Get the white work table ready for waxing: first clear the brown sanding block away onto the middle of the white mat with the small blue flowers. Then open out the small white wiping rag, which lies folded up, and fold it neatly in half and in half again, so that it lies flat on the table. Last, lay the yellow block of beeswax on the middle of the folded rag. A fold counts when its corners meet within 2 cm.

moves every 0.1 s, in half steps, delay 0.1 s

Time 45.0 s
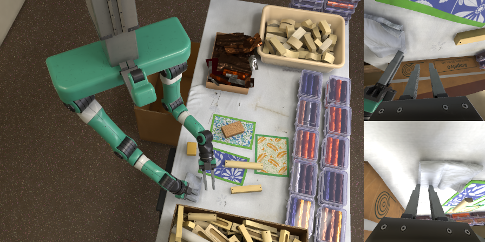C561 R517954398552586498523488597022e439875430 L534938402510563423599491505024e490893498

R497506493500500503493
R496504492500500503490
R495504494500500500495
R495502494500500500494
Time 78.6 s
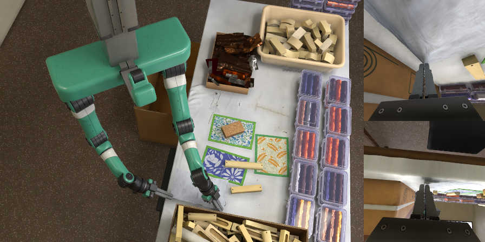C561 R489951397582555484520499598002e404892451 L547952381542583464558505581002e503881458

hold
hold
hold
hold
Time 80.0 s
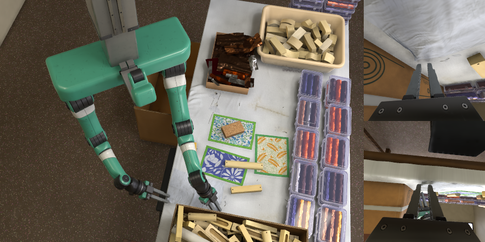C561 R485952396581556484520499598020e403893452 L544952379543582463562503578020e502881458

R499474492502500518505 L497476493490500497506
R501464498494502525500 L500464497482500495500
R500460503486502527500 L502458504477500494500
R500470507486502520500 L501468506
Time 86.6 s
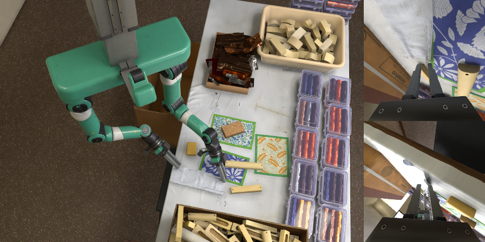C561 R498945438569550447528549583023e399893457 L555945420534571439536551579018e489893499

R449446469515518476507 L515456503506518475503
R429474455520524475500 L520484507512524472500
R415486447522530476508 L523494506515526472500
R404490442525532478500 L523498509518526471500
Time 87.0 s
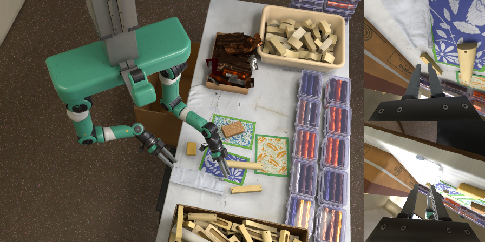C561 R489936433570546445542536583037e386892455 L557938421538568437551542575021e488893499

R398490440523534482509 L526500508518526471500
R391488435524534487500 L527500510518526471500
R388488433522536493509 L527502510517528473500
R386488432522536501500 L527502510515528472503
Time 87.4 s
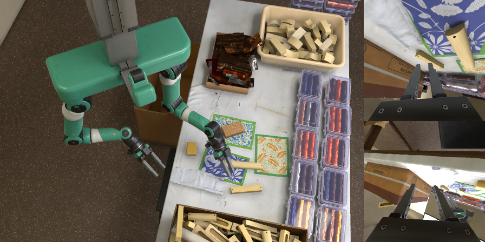C561 R471934422563548439561518577054e372888455 L562937422539568438569523569021e490893498

R388490433520538507507 L526502511515528472500
R391490435521536512500 L526500511514526470500
R396490439522536513508 L526500511512526469500
R399490441524534507500 L526500508512526469500
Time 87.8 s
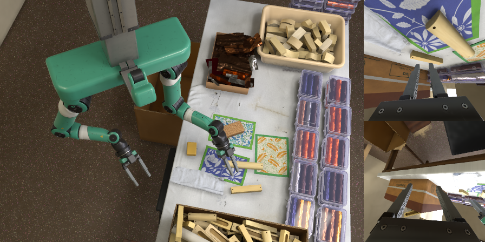C561 R451932410546559434576512564070e364884468 L566938424540566437582505557024e491893497

R399490441522536501508 L526500508512526469500
R401490440521536495500 L524502507511526471500
R402490441519534491500 L523502509511524471503
R427490454513526492500 L520502507508518479500
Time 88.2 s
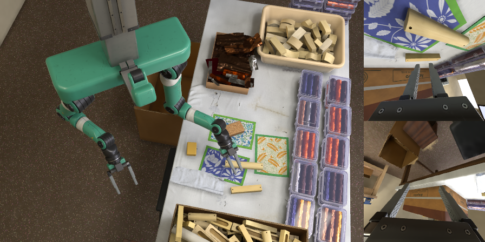C561 R433930400532569435588504548080e377883489 L571938426542563434589485543024e493893496

R458494473
hold
hold
hold
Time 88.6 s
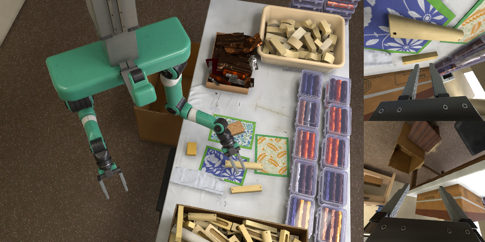C561 R426929395528571435592500540080e385883492 L573938426542562434590478537027e493893496

R500500500
hold
hold
R500498500 L500496500
R500486500e500486500 L500486500e500486500
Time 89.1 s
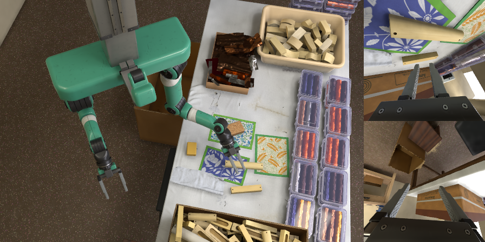C561 R426929395528571435592500540080e385883492 L573938426542562434590478537027e493893496

R500468500e500470500 L500470500e500468500
R500452500e500454500 L500454500e500454500
R500448500e500450500 L500448500e500450500
R500452500e500450500 L500452500e500450500
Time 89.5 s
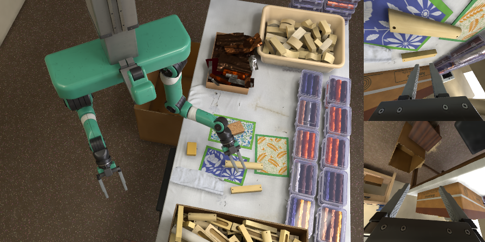C561 R426923395528571435592500540080e385877492 L573932426542562434590478537027e493886496

R500468500e500462500 L500466500e500462500
hold
hold
hold
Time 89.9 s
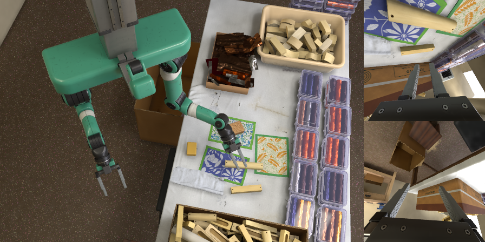C561 R426918395528571435592500540080e385872492 L573927426542562434590478537027e493882496

hold
hold
B499500499
B494503491
L499500502 B485508475
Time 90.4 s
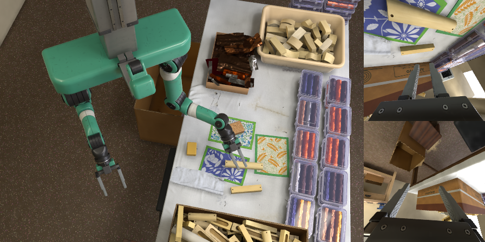C561 R425918396528571435592500539080e385872493 L572927426542562433591478536027e493882496

B474514457
B465518442
B459522433
B457523429
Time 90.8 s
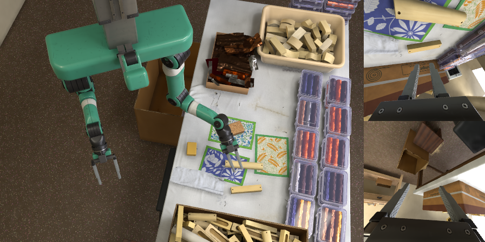C561 R415918414518571432597500525080e389872515 L565927422532562428595478523027e497882503

B458523430
B463521437
B470517449
B479511465
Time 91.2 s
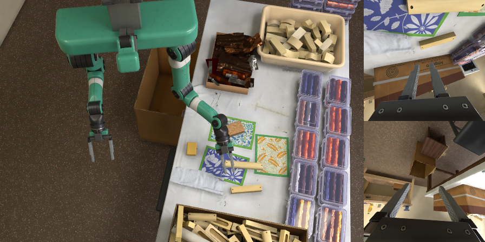C561 R407918438506571429600500508080e399872542 L556927420519562424597478506027e503882511

B490505483
hold
hold
hold
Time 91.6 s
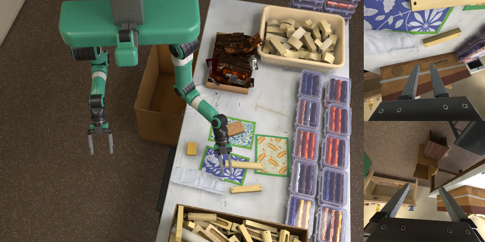C561 R406918442503570429600500505080e401872546 L554927419516562423597478503027e504882512

hold
hold
hold
L460522501507510507516
L422544503512520514533
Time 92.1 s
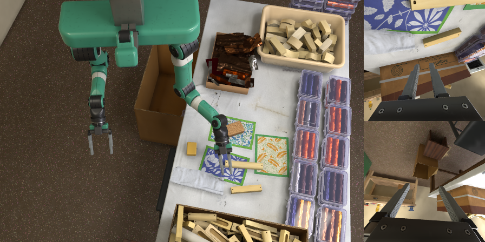C561 R406918442503571429600500505080e401872546 L554927419516562423597478503027e504882512

L389562505515528518500
L383564506513530516538
L385566507513532516500
L391566506513530516513
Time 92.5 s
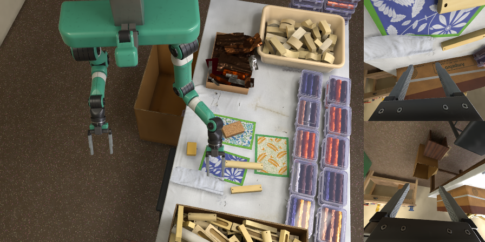C561 R406918442503571429600500505080e401872546 L536937420498569427598488485074e503882513

L416570504513524516500
L443572504514516515500
L474562502511508508500
L490546500
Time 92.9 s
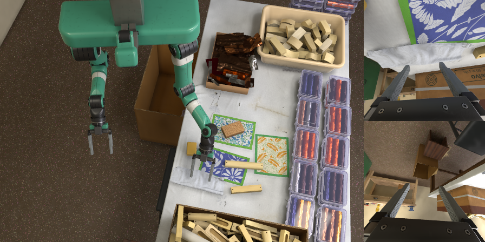C561 R406918442503571429600500505080e401872546 L522950420482573434596499472080e505882509

L499524502
L500510500
L499504494502500501500
L495504487
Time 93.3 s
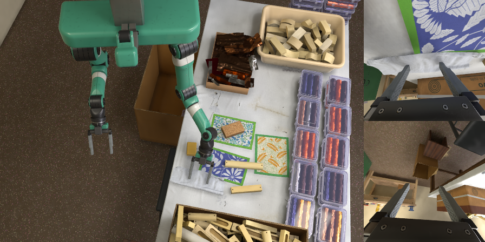C561 R406918442503571429600500505080e401872546 L521954420481574436596500471080e506881507

L494504481
L492504480
L493504485
L496500492
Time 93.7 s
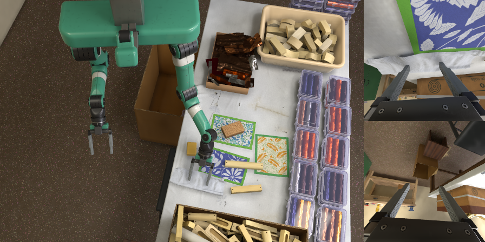C561 R406918442503571429600500505080e401872546 L521954418481574436596500471080e507881505

L496488495
L498468499498500499500
L501440508491500496500
L505426518484500491500
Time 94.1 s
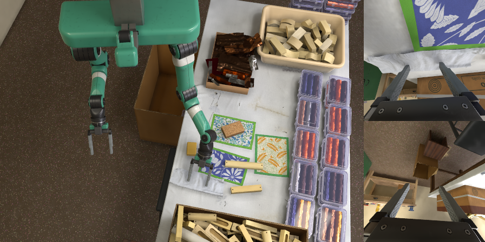C561 R406918442503571429600500505080e401872546 L520951417481574436596500471080e506881508

L503442517
hold
L502490501
hold
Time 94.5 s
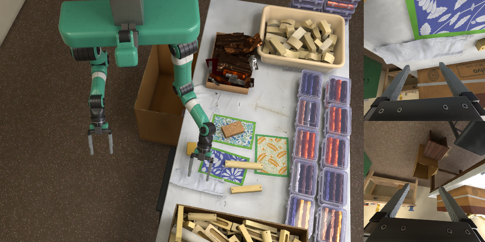C561 R406918442503571429600500505080e401872546 L520942419484571431596494471080e503882513

hold
L531504490498496499476
L562508482498492499460
L588510476498488499460
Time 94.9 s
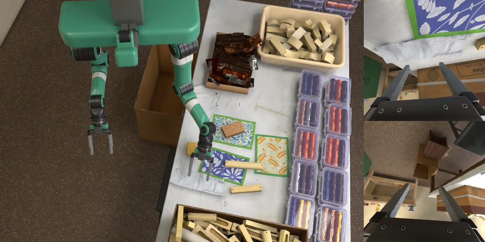C561 R406918442503571429600500505080e401872546 L523942419484570431596494472071e504882511

L591510476500488500460
L591510476503486500460
L585514477506488502465
L567532481511490505500
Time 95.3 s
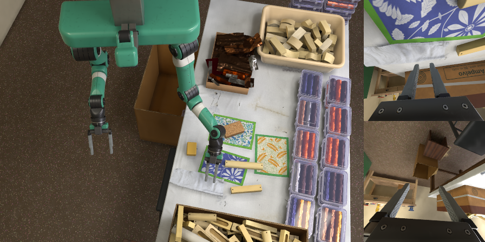C561 R406918442504571429600500505080e401872546 L539944414489570430598494480014e512880502

L544552490513494509500
L521556495
L508544499505498503500
L502526501
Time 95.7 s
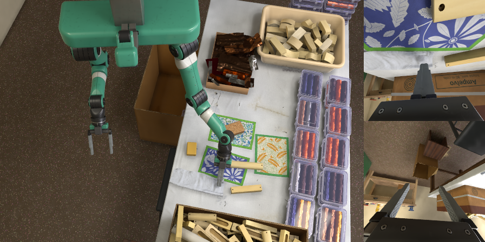C561 R406918442504571429600500505080e401872546 L546952412488574433598500483000e520877494

L500512500
L497504493
L496502488
L494502481
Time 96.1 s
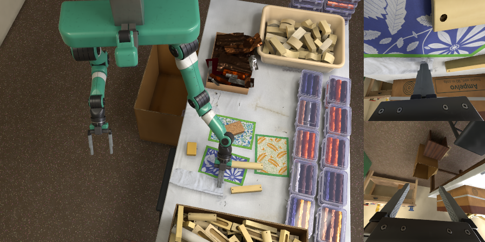C561 R406918442503571429600500505080e401872546 L547954412489574434599500483000e520876493

L492502480
hold
L495500494
L497490498
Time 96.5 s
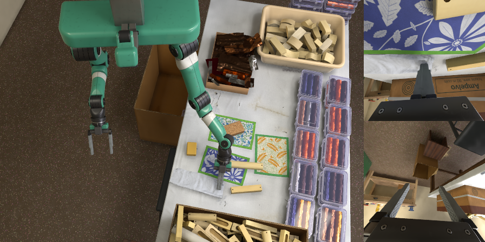C561 R406918442503571429600500505080e401872546 L546954409489574434599500483000e521876491

L500476500502500501510
L507462505503494500500
L517454510503488500523
L528452515501480496500
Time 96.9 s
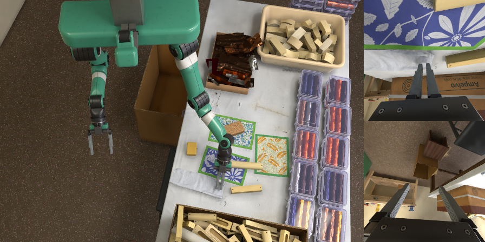C561 R406918442503571429600500505080e401872546 L546949409490575434599500485017e518877494

L534452517497478493500
L527466514496482495500
hold
L503496502
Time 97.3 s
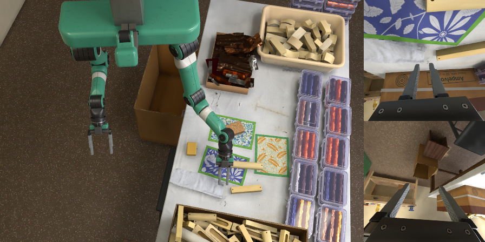C561 R406918442503571429600500505080e401872546 L551942412500574433600497496025e515879499

hold
hold
L497520473516502502500
L493540451529502504500
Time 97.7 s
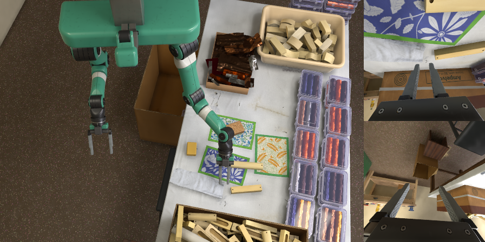C561 R406918442503571429600500505080e401872546 L551943412500575434600498497025e515879498

L494552447539502510500
L496554470537502517500
L496548495526500516500
L498538503
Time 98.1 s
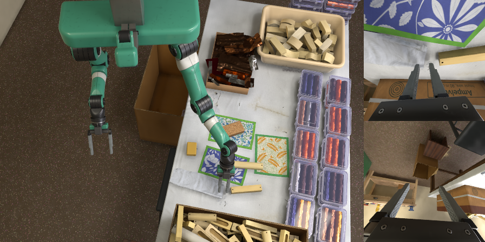C561 R406918442504571429600500505080e401872546 L551952405493587452600506496025e526869480

L495524504
L495512504502500501494
L494504501
L492504501501500498488
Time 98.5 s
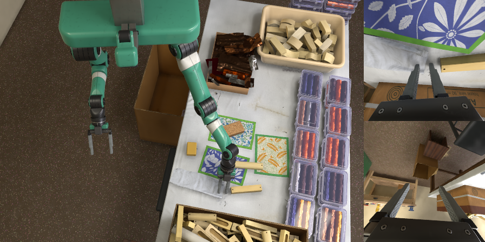C561 R406918442503571429600500505080e401872546 L550954405492588453600507496020e527867477

L489502502500500500500
L489502502500500500494
L489502502
L490502503500500500503
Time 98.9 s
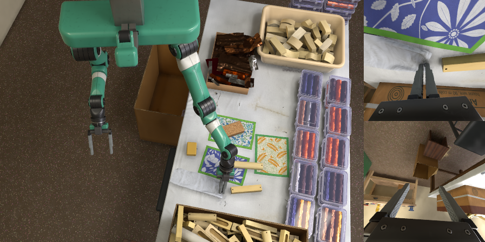C561 R406918442503571429600500505080e401872546 L549954405492588453600507496005e526869478

hold
hold
hold
L499502502502502501495
hold
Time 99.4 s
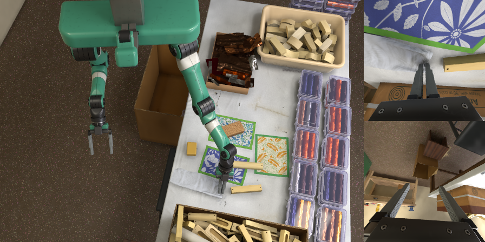C561 R406918442503571429600500505080e401872546 L548954405492588453600507496005e525869479

hold
L498504503500500500500
hold
hold
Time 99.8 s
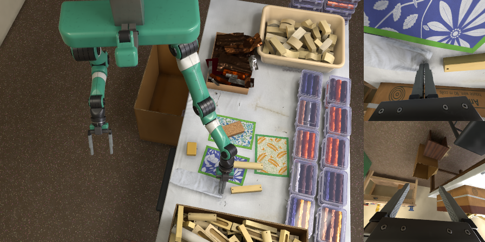C561 R406918442503571429600500505080e401872546 L548954405492588453600507496002e525869478

hold
hold
L492488504495500497500
L487472505489500492500
L480456508479500488500
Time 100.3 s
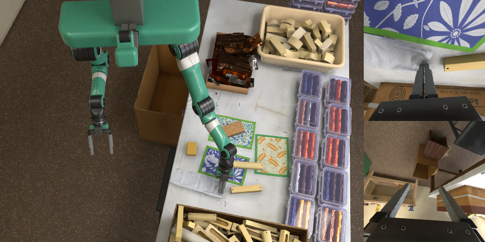C561 R406918442503571429600500505080e401872546 L547952405493587451600505496002e523872482

L481452506478500487500
L487462505483500490500
hold
L498494499
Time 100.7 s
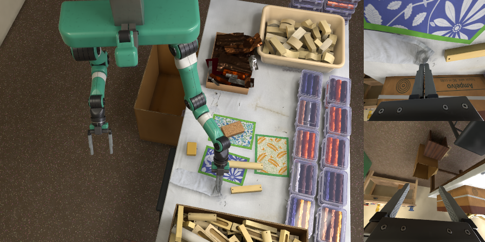C561 R406918442503571429600500505080e401872546 L545946407499582442600499496002e516877492

hold
hold
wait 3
L471480509492508487500
L440460519486518475500
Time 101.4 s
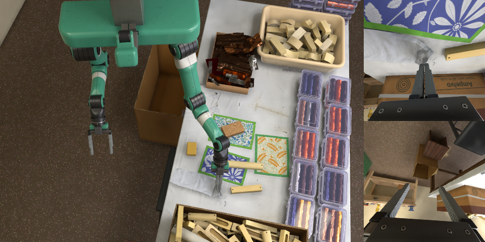C561 R406918442503571429600500505080e401872546 L544945406499581441600497495002e515878493

L410446530481526467500
L400446534481528467500
L393452534486530468500
L383466537492532470500
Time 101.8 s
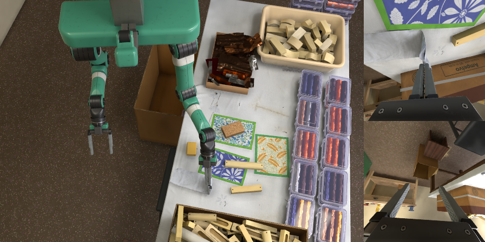C561 R406918442503571429600500505080e401872546 L528936412505574433595476481002e504882510

L376486540499536470500
L377506538505536472500
L386524537511532474500
L396540532515526479500
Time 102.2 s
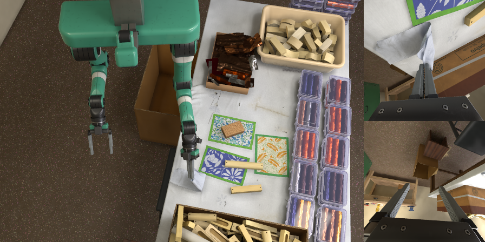C561 R406918442503571429600500505080e401872546 L507936419505575434584461462002e502881520

L414556528514520483500
L433566521513514489500
L462566512509508494500
L487558505
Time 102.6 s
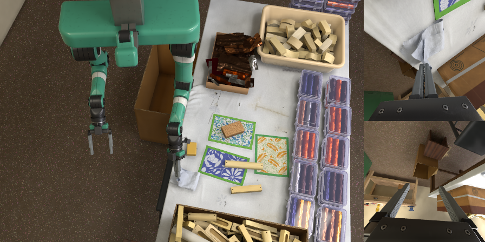C561 R406918442503571429600500505080e401872546 L494946423506579440576457451002e503882518

L500538500
L504518501
hold
hold
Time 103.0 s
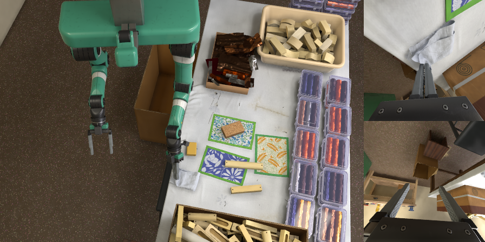C561 R406918442503571429600500505080e401872546 L494951423505580440576458450002e503882516

hold
L496500499500500500510
L492500501500500500517
L489498502
L489496505
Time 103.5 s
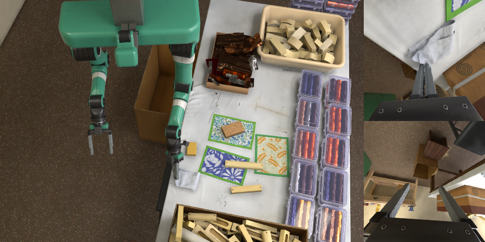C561 R406918442503571429600500505080e401872546 L493951423505580440576458450012e503882516

L484490506
L481478506
L484452506493500503500
L492432504488500504500
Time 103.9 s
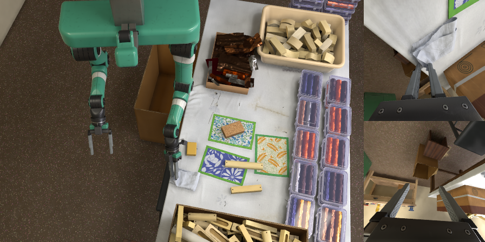C561 R406918442503571429600500505080e401872546 L490948424505580440576458450019e504882517

L498442503
hold
hold
hold
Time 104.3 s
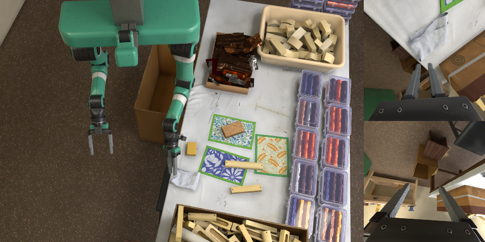C561 R406918442503571429600500505080e401872546 L490940424504577436576456452019e505881521

hold
L511502491501494513515
L524504483504486525530
L535506475506480536500
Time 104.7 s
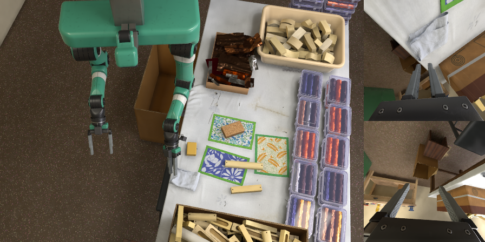C561 R406918442503571429600500505080e401872546 L491940423501577437580462455023e504881521

L536506474506480536540
L536506474506480536527
L536506474506480536528
L535510475506480536500
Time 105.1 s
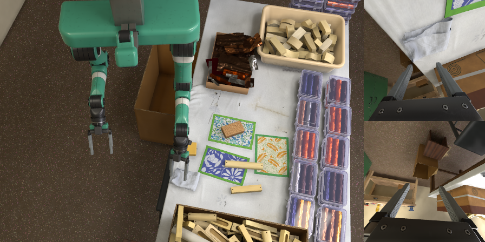C561 R406918442503571429600500505080e401872546 L498941419491579440592483464078e502882516

L531514478505480535500
L522534483504486525500
L514554490
L505560496
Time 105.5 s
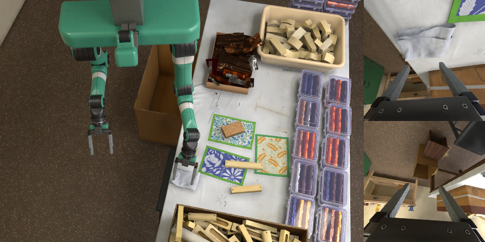C561 R406918442503571429600500505080e401872546 L502946415483578440596500473080e503882510

L503552500
L500530500
L502510501501500498497
L503474507500500500496
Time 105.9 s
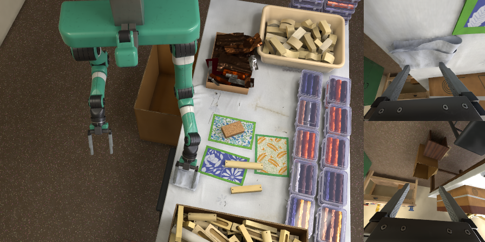C561 R406918442503571429600500505080e401872546 L502953415483579440596500473080e504881507

L510446514500500500490
L526446536497500500490
L542468552496500499491
L546506557498500499500
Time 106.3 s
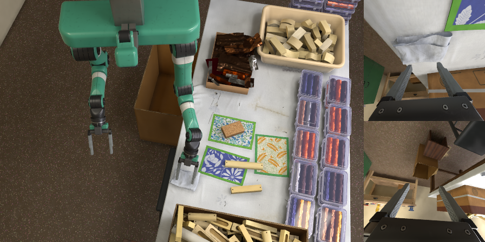C561 R406918442503571429600500505080e401872546 L506945420483578440596500473061e502882514

L536532545503500500500
L522546525
L509544511
L502530504
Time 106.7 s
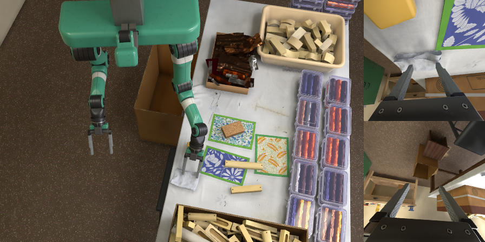C561 R406918442503571429600500505080e401872546 L511952426483579441596500473061e502882516

L500508500
L499472502497500498500
L499436509491500496520
L495410528480500493500
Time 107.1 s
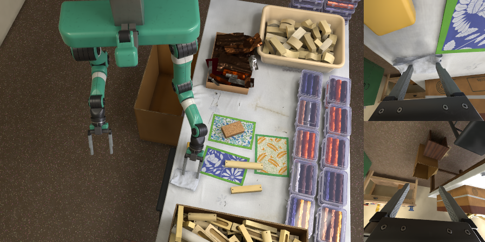C561 R406918442503571429600500505080e401872546 L511949426484578439596498473061e501882518

L492406546475500490500
L491432540479500492500
hold
hold
